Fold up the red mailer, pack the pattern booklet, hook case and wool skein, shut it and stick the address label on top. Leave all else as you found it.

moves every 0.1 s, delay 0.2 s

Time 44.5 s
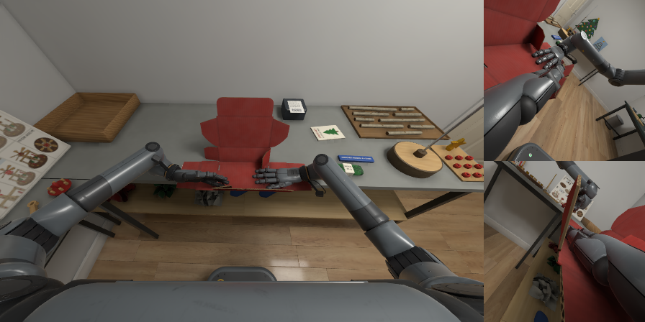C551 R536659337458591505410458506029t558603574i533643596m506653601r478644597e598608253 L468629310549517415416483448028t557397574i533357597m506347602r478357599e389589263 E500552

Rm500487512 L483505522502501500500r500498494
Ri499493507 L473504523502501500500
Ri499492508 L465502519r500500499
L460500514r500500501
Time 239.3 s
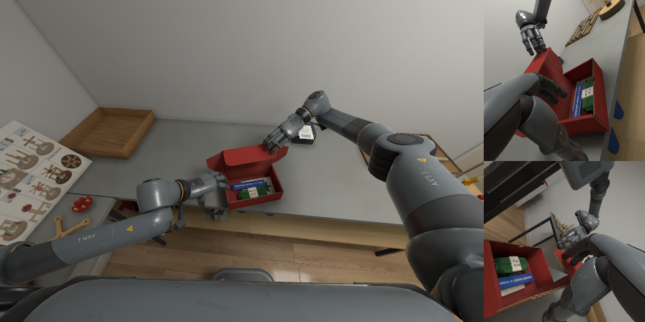C551 R534619361448585499444465425087t517495624i528598625m506598625r483599621e584567300 L475632313515597518422523442090t517508623i528401625m506401625r483401621e377578240 E501552

L486495503498509499500t500492501i500505501m500504500
L486496504498510499500t500485502i499508501m500505500
L485496505499509499500t500487501
L487495509500508499500t499508498i500496499m500498500
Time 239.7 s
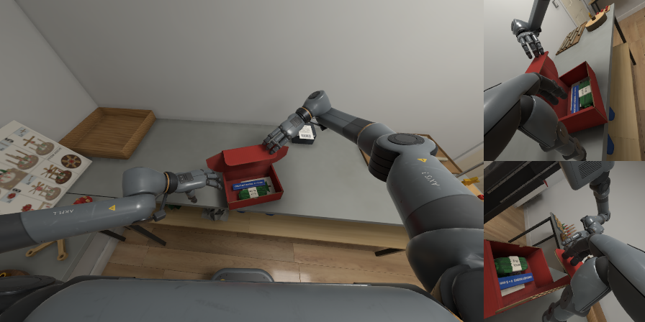C551 R534619361448585499444465425087t517495624i528599625m506598625r483599621e584567300 L469630314519597512414523453079t517500625i528405626m506403625r483401621e373556247 E501552

L494493512500508498500m500496500
L499492514501508497500t500512498
L500492515501508497500
Ri500496501 L500492515501509497500i500499500
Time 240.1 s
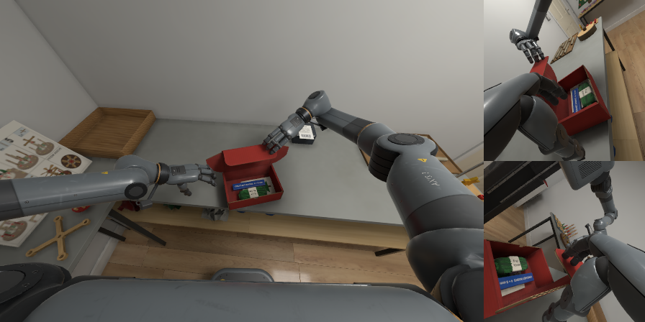C551 R534619361448585499444465425088t517495624i528599624m506598625r483599621e584567300 L464627318523597511410525465083t516502624i528403625m506402625r483401621e375543252 E501552

Ri499495501 L500491515502509497500e501514507
L499489521503511496500e501521509
L499483536504517494500e507530522
L500479549505521492500
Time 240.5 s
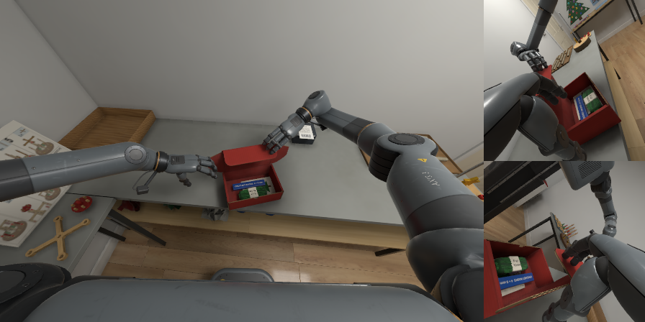C551 R534618361448585499444465425088t517495624i528599624m506598625r483599621e584567300 L464623325529595511407530478087t517505624i528402625m506401625r483401621e375547256 E501552

R500502503500501500500 L501481555505518492500
L501488552503512495500
L502494541501506498500
R500500500 L502498527
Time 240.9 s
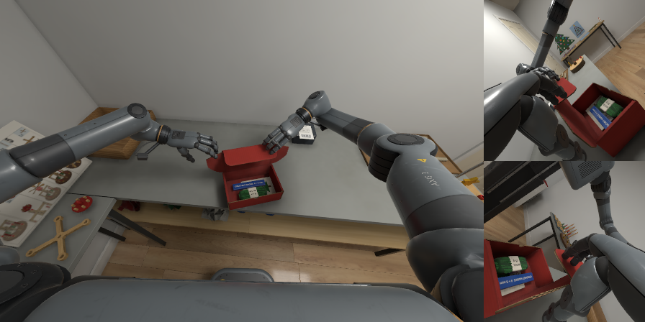C552 R534619361448585500444465425087t517495624i528598625m506599625r483599621e584567300 L465615346542590508409541506087t517505624i528402625m506401625r483401621e381562269 E501552

L500500512
Le500496502
hold
hold
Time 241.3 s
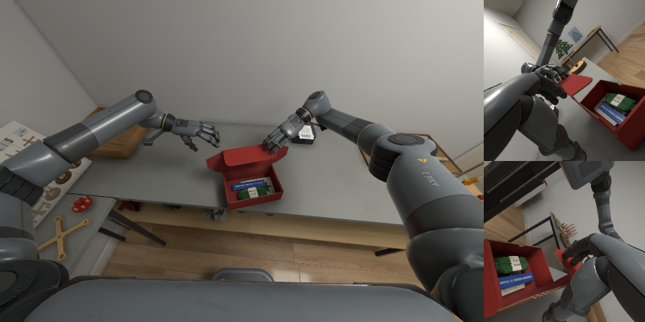C551 R534619361448585500444465425087t517495624i528598625m506598625r483599621e584567300 L466614356543590507410542509087t517505624i528402625m506401625r483401621e389567279 E501552

R501500501 L501500500 B501500501
R503500498500501500500 L503500499 B502500505
R505501495500502500500 L505500497500501500500 B505500510
R506501492 L506500494 B507500515
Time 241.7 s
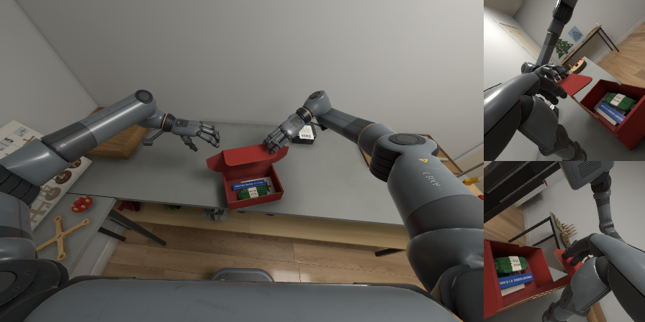C551 R534619361448585500444465425087t517495624i528598625m506598625r483599621e584567300 L466614356543590507410542509087t517505624i528402625m506401625r483401621e388566279 E501552

R506501491500502500500 L506501494500501500500 B509500517
R507501491500502500500i500498501 L507501494500502500500 B509500517
R509500491500503500500 L509500495500502500500 B508500515
R510500492500503500500i500499501 L510500497500502500500 B505500511
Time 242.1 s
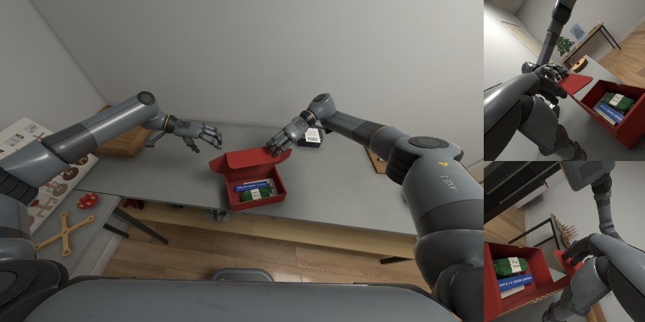C551 R537619357448585501442465426086t517495624i528596625m506599625r483599621e592566296 L469614353543590506410542510087t517505624i528402625m506401625r483401621e388566279 E501552

R510500494500503500500i500499500 L511500499500502500500
R510500496500503500500 L511499501500502500500
R510500497 L510499502500502500500
R507500499501502500500 L507500502
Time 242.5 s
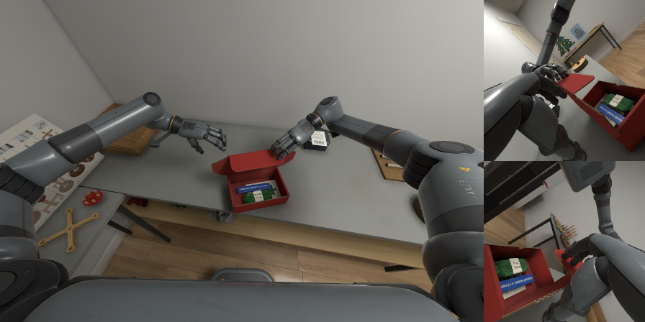C552 R542619354448585502440465428087t517495624i528599625m506598625r483599621e598565292 L473614352543590505410542513087t517505624i528402625m506401625r483401621e389567280 E501552

L502501501
R501500501500500500500
R500500500
hold
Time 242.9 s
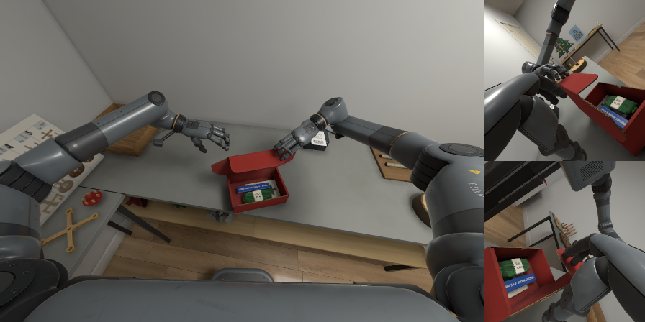C552 R544619353448585504438465429088t517495624i528599625m506599625r483599621e601564291 L475614353543590504410542514087t517505624i528402625m506401625r483401621e391568282 E501552

Ri500496501
hold
R500500500 L501500500
L506501495503498500500
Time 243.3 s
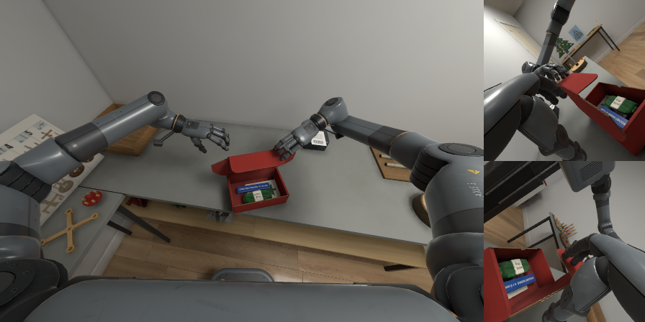C551 R544618353447585503439465429088t517495624i528599625m506599625r483599621e600564291 L475614353543590504410542514087t517505624i528402625m506401625r483401621e391568282 E501552

L513503488506497500500
L518505482506497500500
Ri500496500 L521506481505497499500
L517510490497501497500
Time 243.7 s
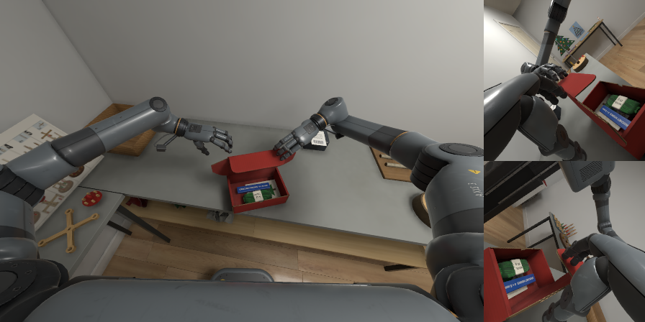C552 R544618353447585503439465429087t517495624i528599625m506598625r483599621e601564291 L479615349543590511410541514087t517505624i528402625m506401625r483401621e389567279 E501552

L510513500489507495500
L504513505488507494500
L502511504492505495500
L501509501
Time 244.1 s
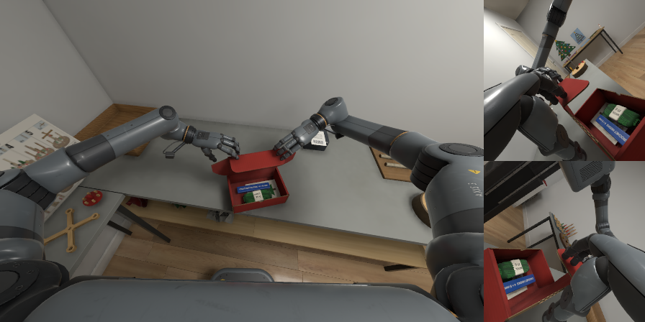C551 R544618353448585504439465429087t517495624i528598624m506599625r483599621e601564291 L485619346548588502413547515087t517505624i528401625m506401625r483401621e391572280 E501552

Ri500496501
Lm500504501
Ri500498501 Li500503501
Lm500505501
